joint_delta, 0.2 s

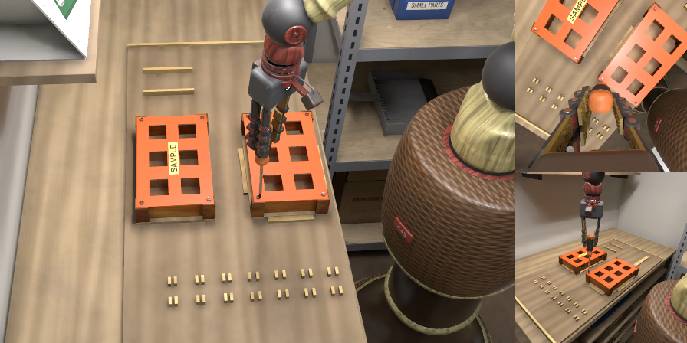R joints 16 -6 30 106 -3 48 60, 476 -143 251, 3 -6 -100, -96 -28 -2, 31. Torso joints 297. Base. Camera 978 623 1208, -35 -55 -75, -87 48 5

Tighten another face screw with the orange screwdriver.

R509497498503517494260484 B500500500
